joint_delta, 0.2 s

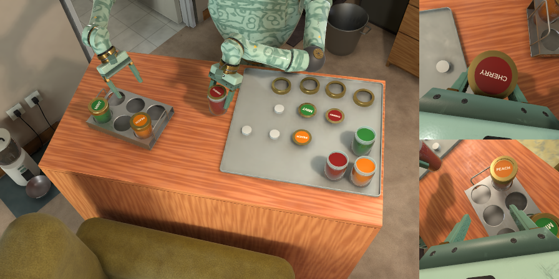R joints 130 60 -117 76 -74 80 -73, 611 -363 139, 29 46 -84, 85 -52 0, 87. L joints 87 8 -64 93 89 -113 -97, 579 -43 89, 45 -23 -86, -46 -89 0, 67. Torso joints 237. Base. Camera 1493 249 1297, -51 -20 -84, -23 97 -9

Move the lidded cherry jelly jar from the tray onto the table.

R454551531593608457377504 L506473470567528471580489 T498 B500500500
